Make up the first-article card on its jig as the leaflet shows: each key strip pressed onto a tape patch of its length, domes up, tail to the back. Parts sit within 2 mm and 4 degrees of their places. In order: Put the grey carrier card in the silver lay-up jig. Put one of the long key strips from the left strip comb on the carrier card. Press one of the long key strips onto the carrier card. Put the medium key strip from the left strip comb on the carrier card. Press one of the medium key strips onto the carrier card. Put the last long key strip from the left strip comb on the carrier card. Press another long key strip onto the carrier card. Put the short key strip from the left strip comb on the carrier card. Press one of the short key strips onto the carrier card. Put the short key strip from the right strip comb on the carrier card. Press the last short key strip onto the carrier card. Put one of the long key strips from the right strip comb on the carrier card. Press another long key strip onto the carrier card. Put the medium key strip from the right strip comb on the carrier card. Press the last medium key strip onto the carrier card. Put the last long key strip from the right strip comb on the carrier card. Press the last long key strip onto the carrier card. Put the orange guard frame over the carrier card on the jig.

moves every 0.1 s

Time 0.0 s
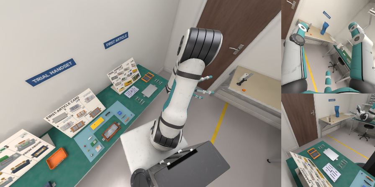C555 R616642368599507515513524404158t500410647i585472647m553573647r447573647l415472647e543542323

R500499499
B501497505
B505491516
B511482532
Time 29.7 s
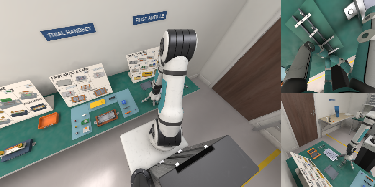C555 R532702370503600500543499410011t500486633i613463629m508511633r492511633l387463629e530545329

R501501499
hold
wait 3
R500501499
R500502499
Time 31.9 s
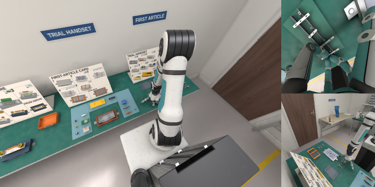C555 R532703370504600501542499409006t500490632i613463629m507509634r493509634l387463629e530546331

Rt500505500m499500499
Rt500503500m498499498r502499498
Rt500499499i498501502m498498497r503497498l502501501
Ri497501503l503501503
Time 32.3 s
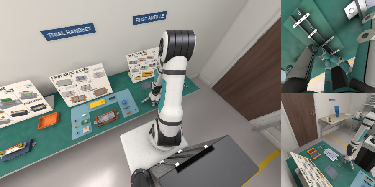C555 R532703370504600501542499409003t500494632i612463630m507509634r493509633l387463629e530546331

Ri496501503l503501503
hold
hold
R501496501i497501502l501500500
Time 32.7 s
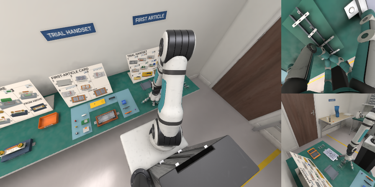C555 R532703369504600501542499409004t500492631i608465633m507509633r493508633l391464632e530546331

R501493500
R500490500i498501502m498498499
R500490499l502501502
R501493499t500500502i507498495m498500501r502499500l495499496
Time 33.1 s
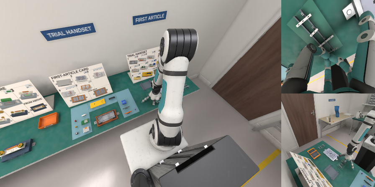C555 R532700370504600501542499409002t500492631i606466635m507507632r494507633l392465633e530544328

R501497499t500503502m496497501r504496502
Rt500504501m495496502
Rt500501499i502499498m497499498r503498497l499499499
Rt500502498i499500501m497498497r503498496l501500501
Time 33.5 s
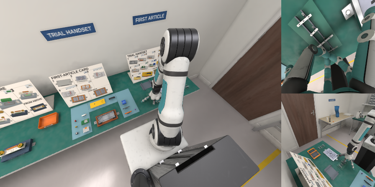C555 R532699370504600501542499409000t500493634i612463630m506505635r494505635l388463629e530544327

Rt500500498m498501496r502500496
Rt500496499i500501500m500503498r500503498l500501500
Rt500493500i501500499m502505499r498505498l499500499
Rm502505499
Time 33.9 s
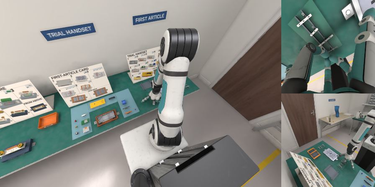C555 R532699370504600501542499409007t500489632i610464632m507509633r492509633l388464630e530544327

Ri503499497r499504499
hold
Rr500501500
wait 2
R501502499500501500500
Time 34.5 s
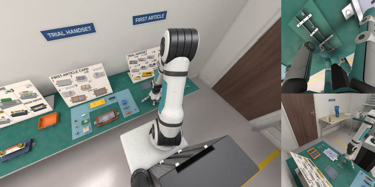C555 R532699370504600501542499409012t500486633i611464631m509511632r492511632l388464629e530544327

R501506499501502500500
R501508499
R500507499500501500500
R500504500
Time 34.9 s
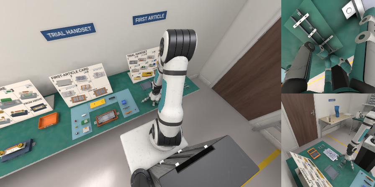C555 R532702369504600501540500408012t500486633i611464631m509511632r492511632l388464629e530545330

R501503499
hold
hold
R500500499t500501500i502499498m499499500r501499500
Rt500505500m497497500r503496500
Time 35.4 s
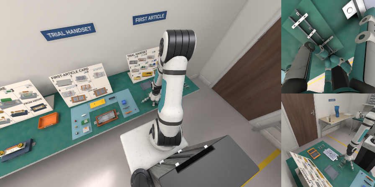C555 R532703369504600501540500408011t500487632i611464631m509511632r492511632l388464629e530546331

hold
Rt500504500m497496500r503496500
Rt500504501m497496500r500500499
Rt500504501m499500500r500500499
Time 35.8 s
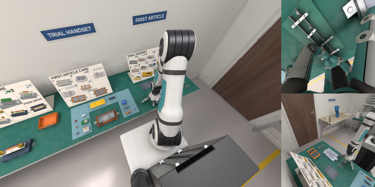C555 R532703369504600501540499408003t500493632i612464630m507508634r493508634l388464629e530546331

Rt500500499i499500500m498499498r502498498l501500501
Rt500498499i498501502l503501503
Rt500500499i498501502m498497498r503496499l505501504
Ri499500501r503497499
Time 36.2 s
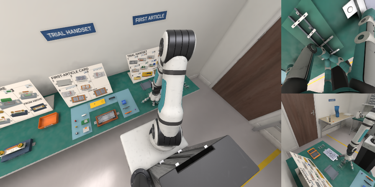C555 R532703369504600501540499408003t500493631i609465633m507508633r493508633l390464632e530546331

Rt500501500
Rl502501502
hold
hold
R501496500
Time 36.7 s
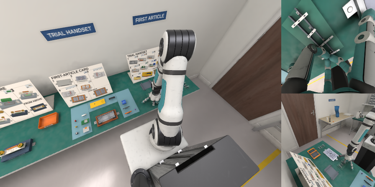C555 R532703369504600501540499408003t500493632i609464633m507508634r493508634l394466635e530546331

R501493500
R500490500
R500490499
R500493499
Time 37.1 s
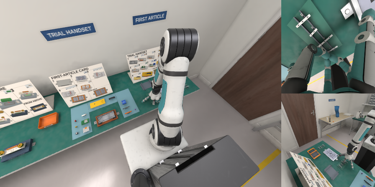C555 R532699369504600501540500408001t500493632i609464633m507507633r494507633l394466635e530544327

R501497499
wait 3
Rt500499500i501500499m499501499r501500498l498499499
Rt500495501i502499498m500503500r499503499l495498496
Rt500493501i504499496m501504500r498504499l494498495
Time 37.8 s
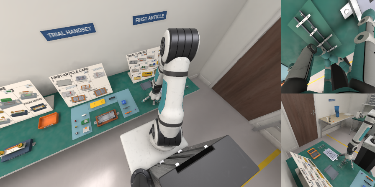C555 R532699369504600501540500408003t500492632i609464633m507507632r493507633l392465633e530543327

Ri504499496m501504500r499504500
hold
Ri504499496
Rl499500499
Ri504499496
hold
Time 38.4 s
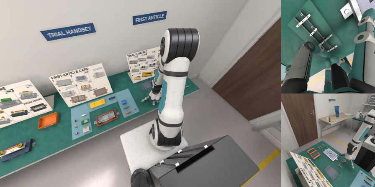C555 R532699369504600501540500408011t500486633i610465632m508511633r492511633l387464629e530543327

hold
R500503500
R500506501
R500507500500501500500
R501507499
